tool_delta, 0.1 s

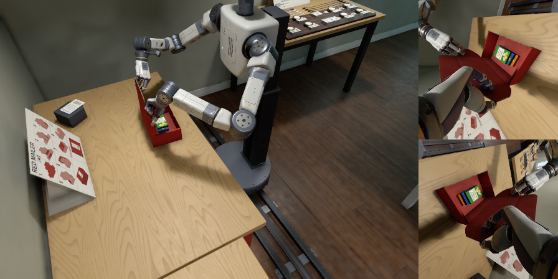R -380 845 1239, -50 85 -14, 53 18 -83, 26, tips 14 20 125, 24 52 126, 7 70 126, -10 40 66, -21 39 59. L -270 848 975, -46 85 -26, 21 -18 -96, 28, tips 13 -21 125, 24 -58 126, 7 -69 125, -10 -40 66, -21 -39 59. Base. Camera 1041, -1 71 71, 100 1 0

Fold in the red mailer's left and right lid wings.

R506515494505502509474t505538486i496487493m499483493r500500497l501500497 L505485493494502490495t502498500i500506500m500501500r500500500l500500501 B500500500
